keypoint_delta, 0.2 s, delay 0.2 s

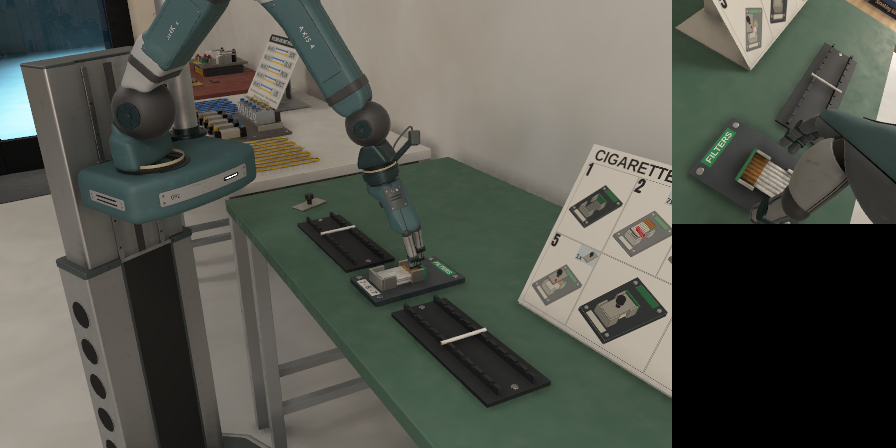R 95 495 1089, 2 85 53, 33 49 -81, 76, tips 15 2 124, 23 94 126, 6 93 125. Base. Camera 590, -2 38 92, 100 6 0

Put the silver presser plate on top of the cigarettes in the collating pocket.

R501499540488518468478484527t500518500i500484500m500481500
